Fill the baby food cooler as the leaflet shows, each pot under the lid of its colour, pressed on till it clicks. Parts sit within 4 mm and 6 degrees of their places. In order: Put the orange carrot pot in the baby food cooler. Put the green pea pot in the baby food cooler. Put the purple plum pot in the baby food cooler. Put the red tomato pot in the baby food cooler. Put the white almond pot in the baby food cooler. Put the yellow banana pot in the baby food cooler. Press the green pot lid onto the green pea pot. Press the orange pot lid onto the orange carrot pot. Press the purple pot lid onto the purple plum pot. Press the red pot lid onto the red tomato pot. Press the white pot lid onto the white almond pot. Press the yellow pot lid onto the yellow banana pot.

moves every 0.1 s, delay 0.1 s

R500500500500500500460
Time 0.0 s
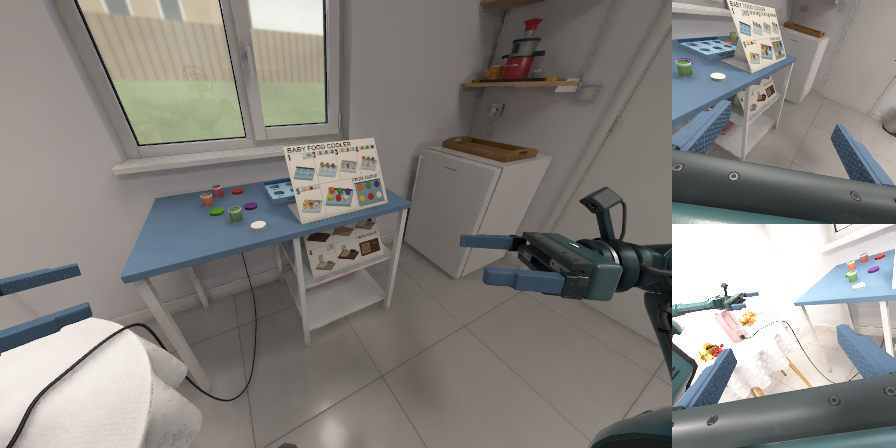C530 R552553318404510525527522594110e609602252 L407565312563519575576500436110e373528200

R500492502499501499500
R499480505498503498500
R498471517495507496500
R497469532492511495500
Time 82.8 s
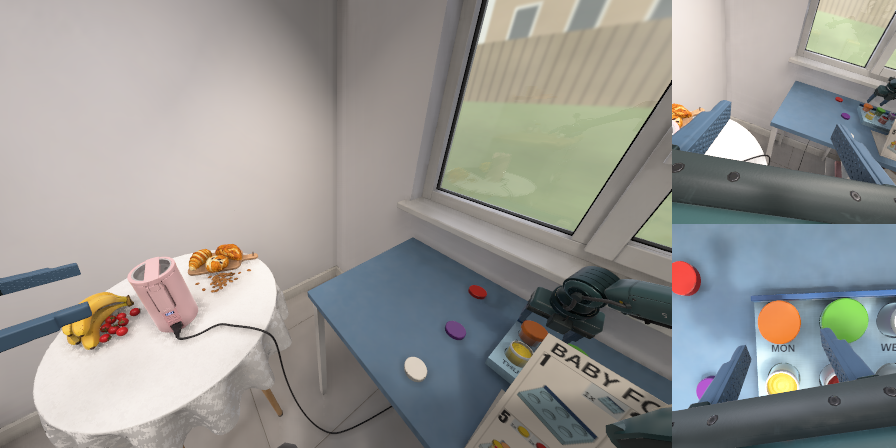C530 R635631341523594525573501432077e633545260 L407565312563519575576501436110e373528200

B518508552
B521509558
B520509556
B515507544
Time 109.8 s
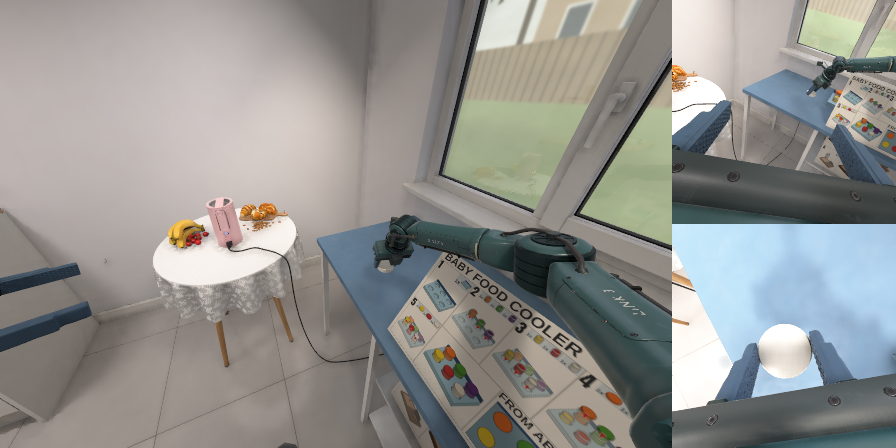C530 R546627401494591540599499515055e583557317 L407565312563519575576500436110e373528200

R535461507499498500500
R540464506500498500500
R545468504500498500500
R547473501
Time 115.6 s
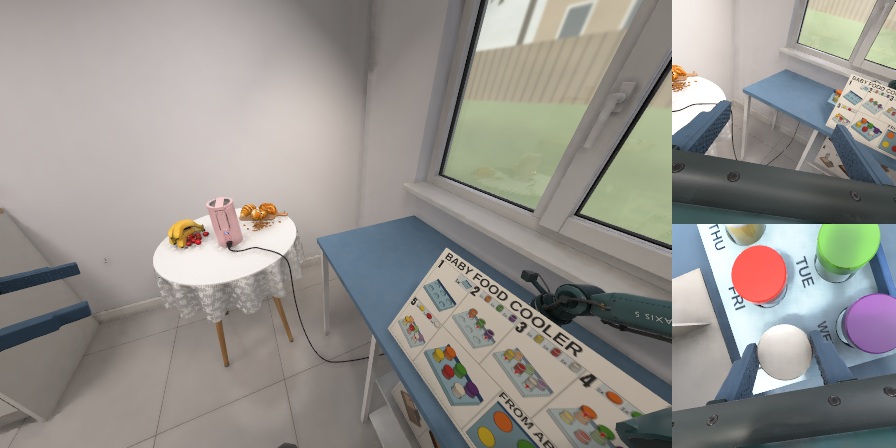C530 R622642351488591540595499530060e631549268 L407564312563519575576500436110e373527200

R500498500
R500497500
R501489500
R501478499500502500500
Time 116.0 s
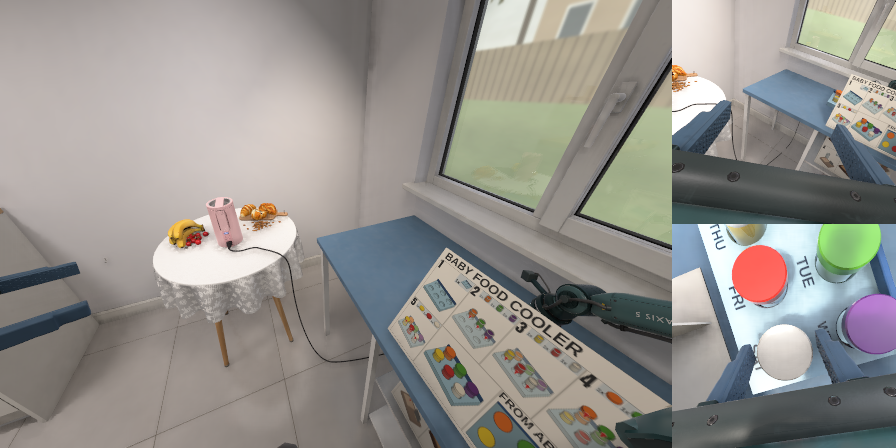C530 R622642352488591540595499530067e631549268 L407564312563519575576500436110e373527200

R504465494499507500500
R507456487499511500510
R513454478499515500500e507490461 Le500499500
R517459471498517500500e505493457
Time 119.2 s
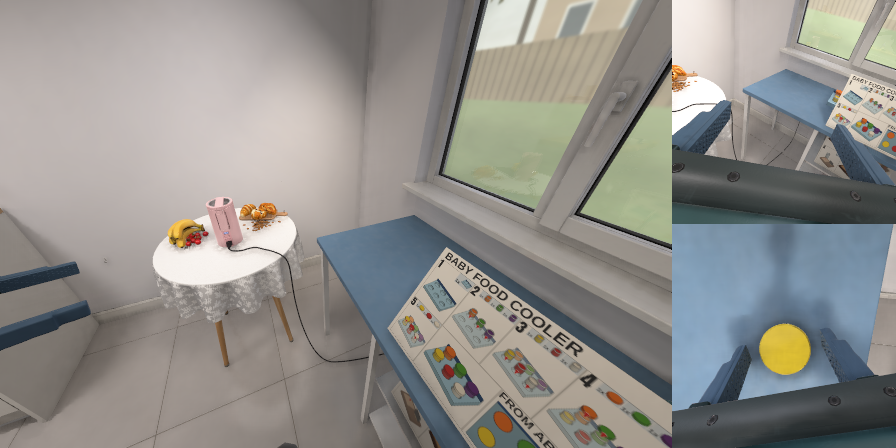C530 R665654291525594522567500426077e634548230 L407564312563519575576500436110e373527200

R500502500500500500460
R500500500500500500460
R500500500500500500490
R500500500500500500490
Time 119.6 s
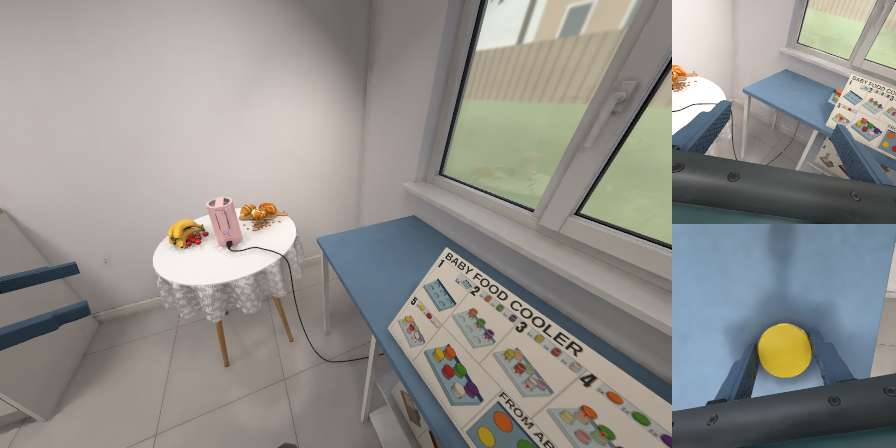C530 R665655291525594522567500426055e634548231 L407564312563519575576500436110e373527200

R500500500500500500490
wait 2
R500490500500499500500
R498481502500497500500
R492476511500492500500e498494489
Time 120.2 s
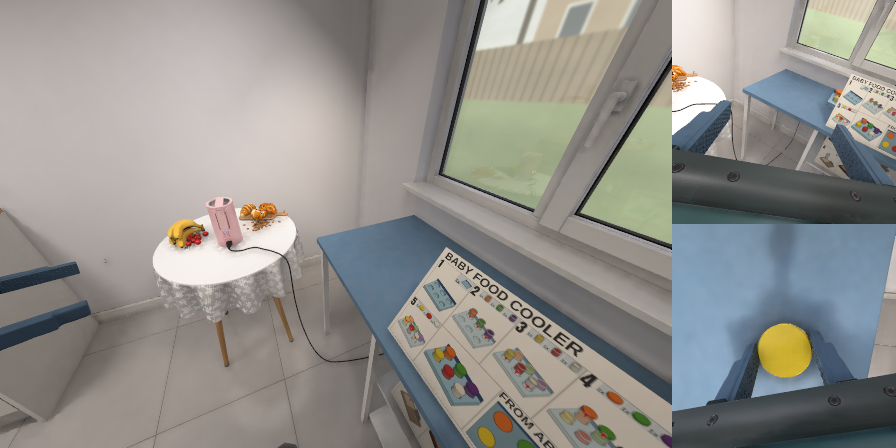C530 R665652292525594523568500426055e634548230 L407564312563519575576500436110e373527200

R485476524500486500500e500496498
R478478535500483500500e502496508
R474482540500482500500e503498514
R472485543500483500500e504501522
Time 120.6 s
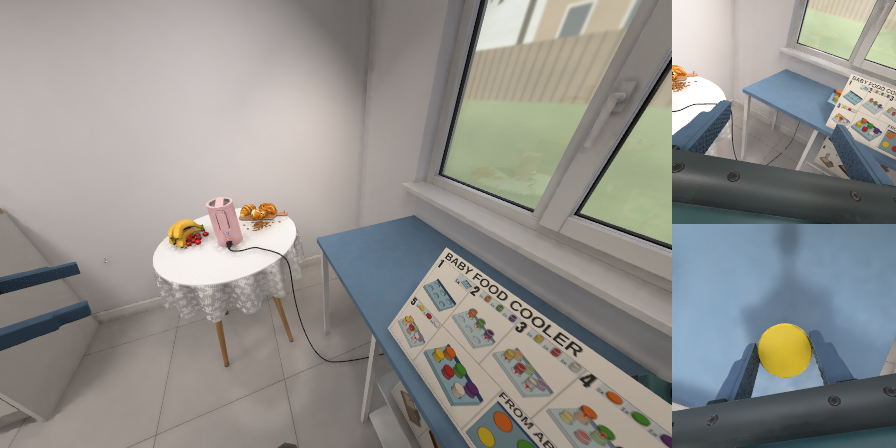C530 R658643303520594527581500441055e633546229 L407564312563519575576500436110e373527200

R471486545500483500500e504501526
R470488546500483500500e503501530
R470489545500484500500e502502532
R471490546501485501500e501501535
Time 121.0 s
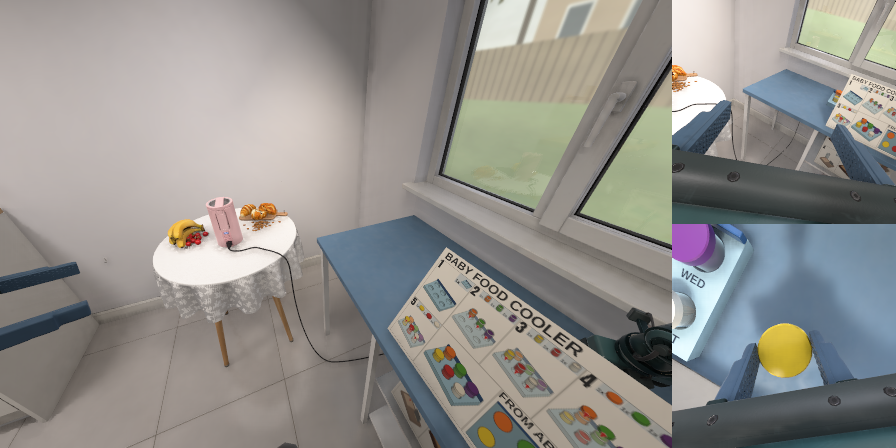C530 R646637322513594531593499463055e635546239 L407564312563519575577500436110e373527200

R471492545501485501500e498502535
R470493545500485500500
R470493545500485500500
R470495545500485500500
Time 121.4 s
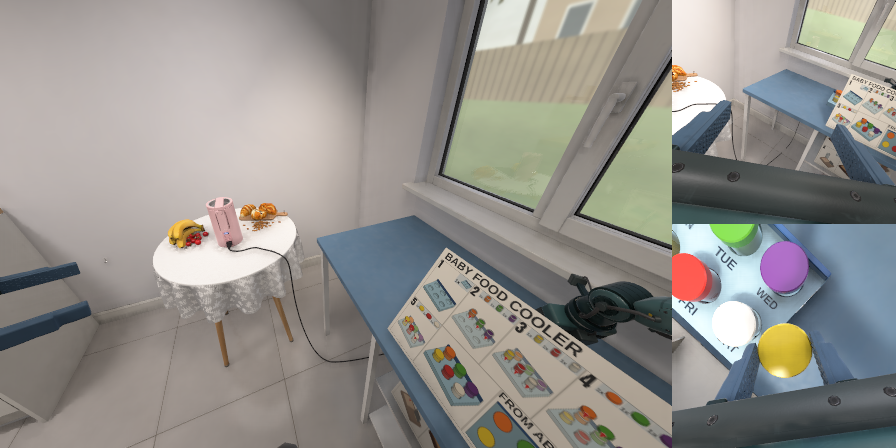C530 R633634341505594533599500485055e634547255 L407564312563519575577500436110e373527200

R471496545501485500500
R471497545501485500500
R470498545500486500500
R470501545500486500500
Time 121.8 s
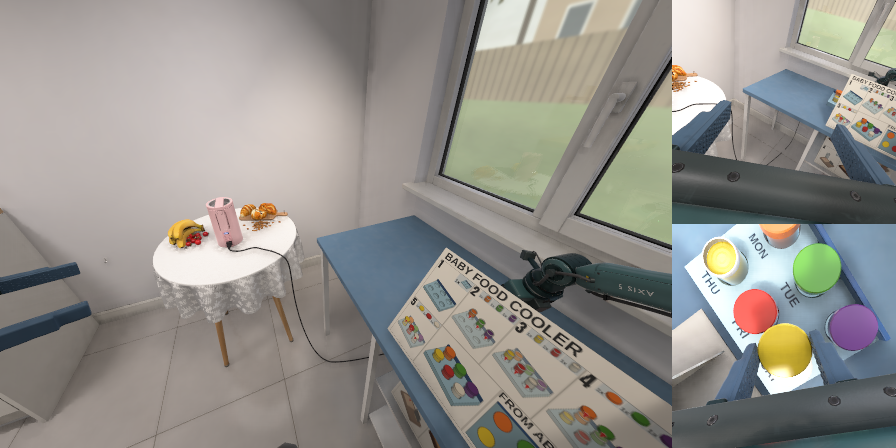C530 R620632361497594534600500507055e630547273 L407564312563519575577500436110e373527200

R471502543501487500500e476503542
R476504535501490500500
R483503527501493500500
R491503514500496500500
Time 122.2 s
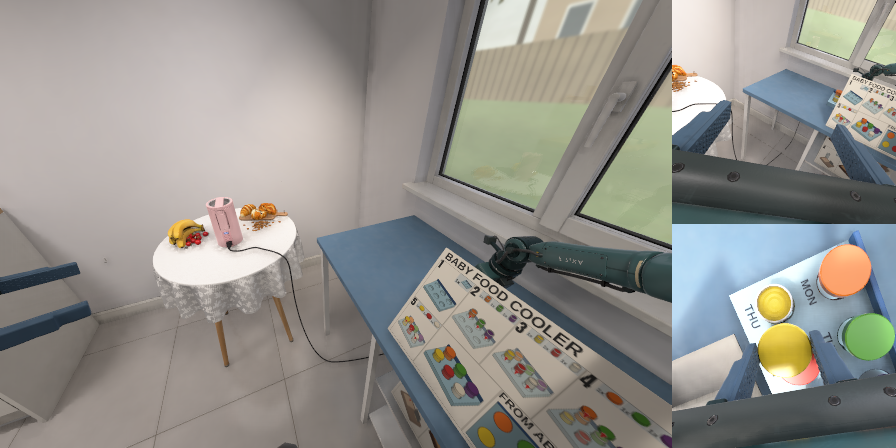C530 R609633377492594533597500524055e620548291 L407564312563519575577500436110e373527200

hold
hold
hold
hold
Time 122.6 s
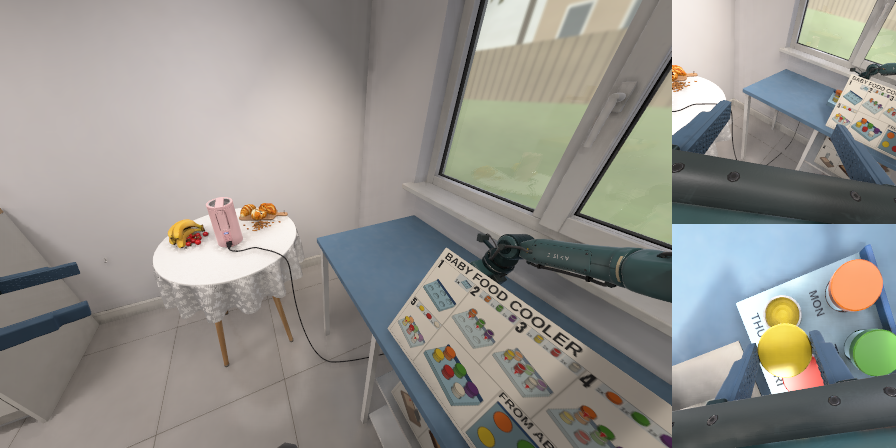C530 R608634380491594533596500526055e617550294 L407564312563519575577500436110e373527200

hold
hold
R501500499
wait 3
R498502508
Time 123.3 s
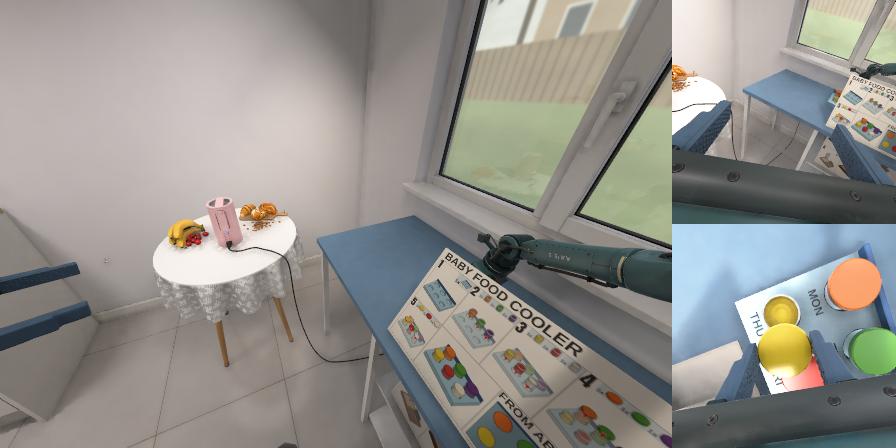C530 R608634379491594533597500526055e617550294 L407564312563519575576500436110e373527200

R496504515
R495506520
R496506520
R497508515
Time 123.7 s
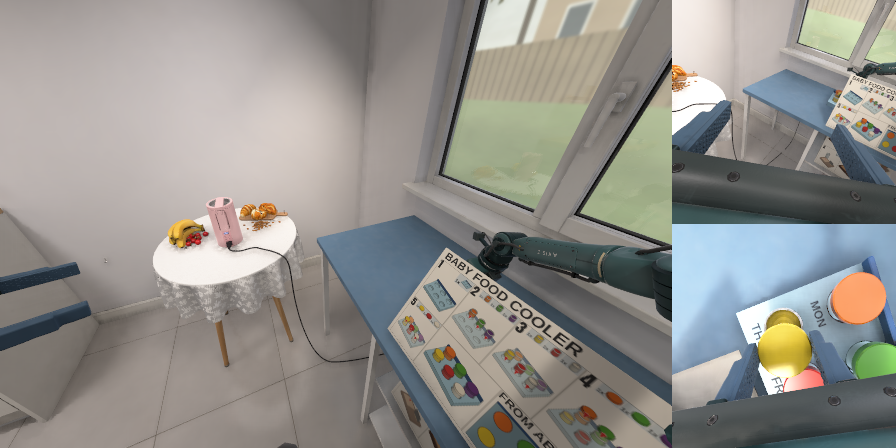C530 R607635384491594532597500526055e613552299 L407564312563519575577500436110e373527200

R498509509
R499510504
R500510501
R500508500
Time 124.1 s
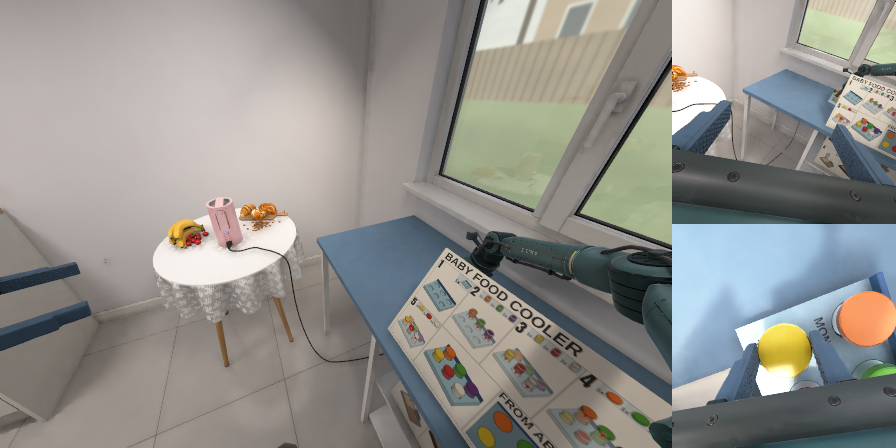C530 R606639389491594532597500526055e607556303 L407564312563519575577500436110e373527200

R500507500
hold
hold
hold
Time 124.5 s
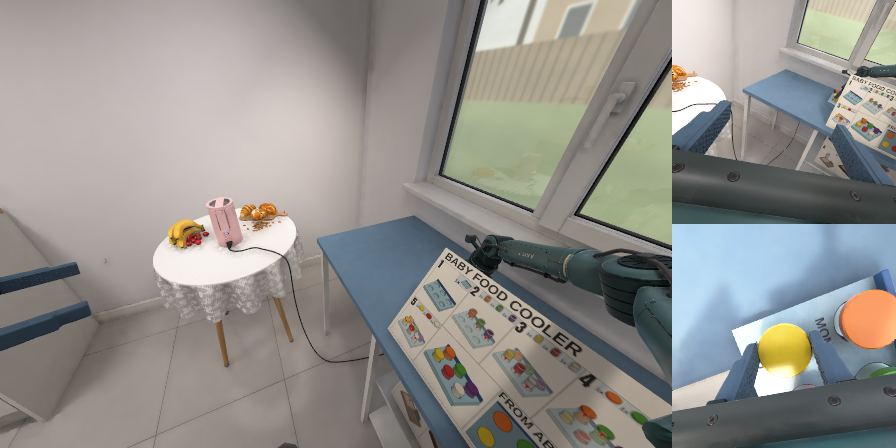C530 R606641389491594533597500526055e606557304 L407564312563519575577500436110e373527200

R500507500
R500510501
R500513501
R500516501
R500517501
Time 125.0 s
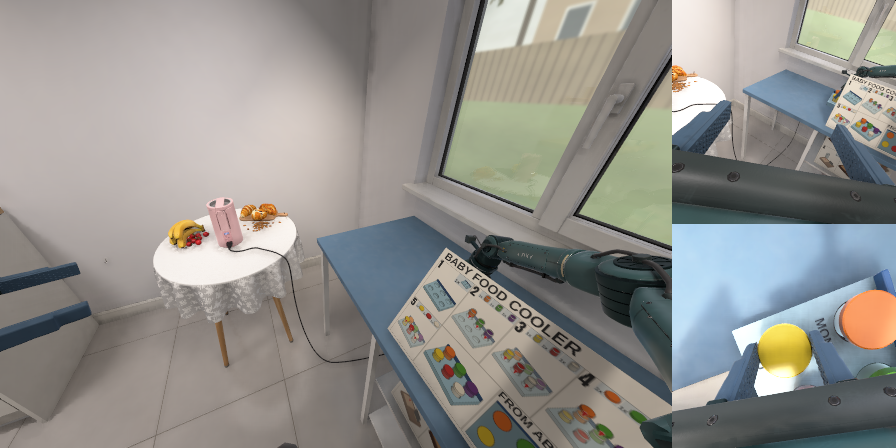C530 R606641390491594533597500526055e606558305 L407564312563519575576501436110e373527201

hold
hold
hold
R500506500
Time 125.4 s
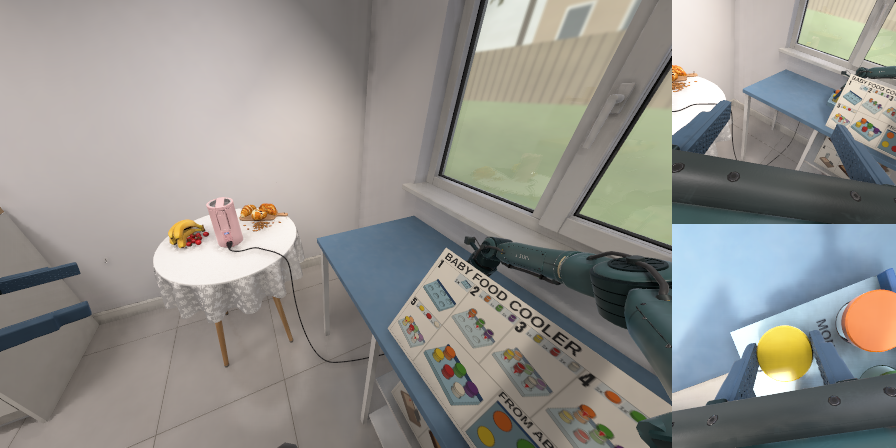C530 R606643390491594533597500526055e605559305 L407564312563519575576500436110e373527201

R500503500500500500512
R500502500
hold
hold
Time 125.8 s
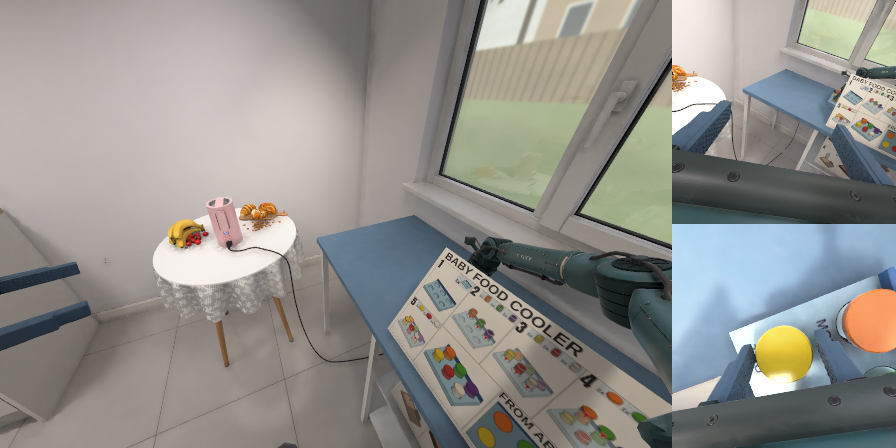C530 R606643389491594533597500526067e606559304 L407564312563519575576500436110e373527200

R500497500
R500489500
R500479500500500500513
R501466498
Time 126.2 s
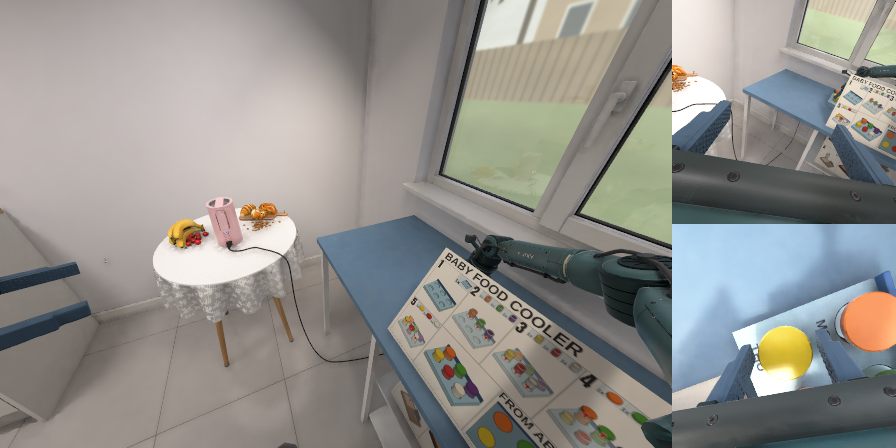C530 R605640389491594533597500526067e606558303 L407564312563519575576500436110e373527200

R502456495
R504451488
R505454481e523473476 Le500500499
R506464479
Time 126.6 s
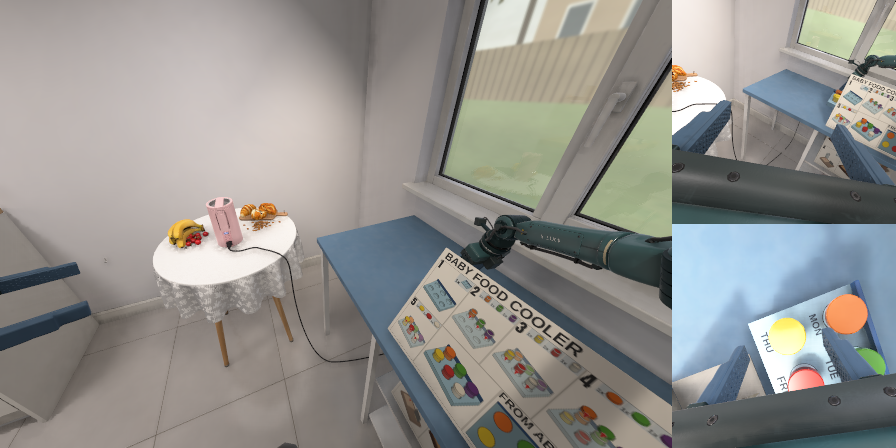C530 R607622386491594534597500526080e614548298 L407564312563519575576500436110e373527200

R505476482499499500500
R503488489
hold
R499500500500500500500
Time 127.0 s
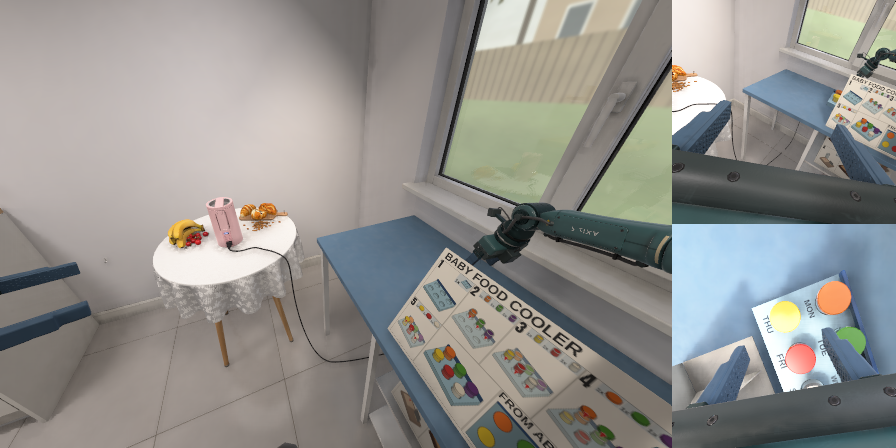C530 R608613380491594533596500526080e621542290 L407564312563519575576500436110e373527200

hold
hold
hold
hold
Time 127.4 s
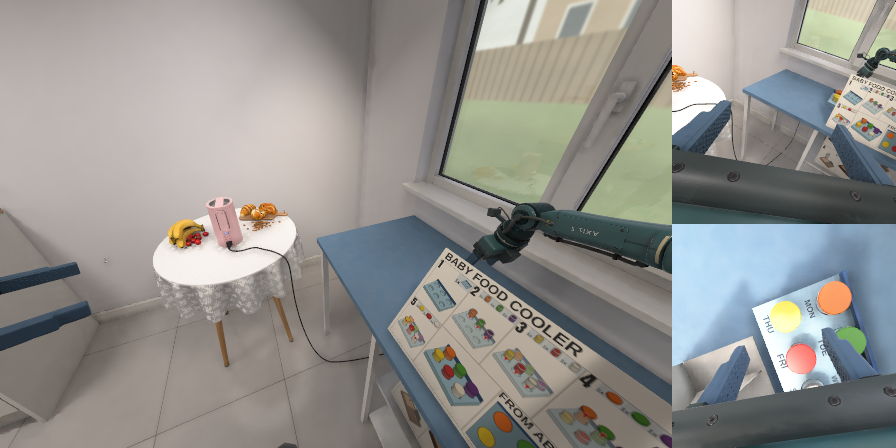C530 R608613380491594533596500526080e621542289 L407564312563519575576500436110e373527200

hold
hold
hold
hold
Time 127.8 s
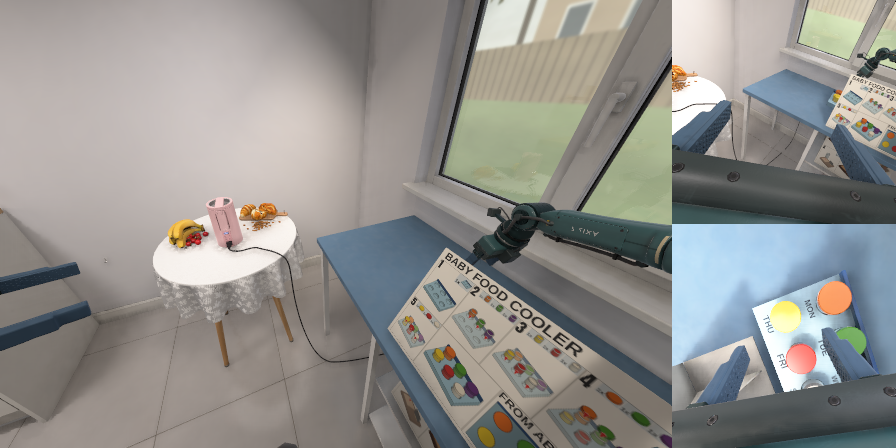C530 R608613380491594533596500526080e621542289 L407564312563519575576500436110e373527200

hold
hold
hold
hold
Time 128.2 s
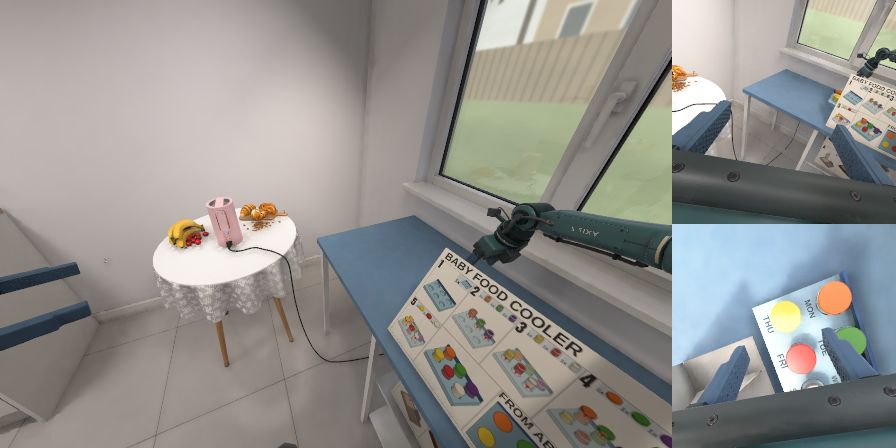C530 R608613380491594533596500526080e621542289 L407564312563519575576500436110e373527200

done
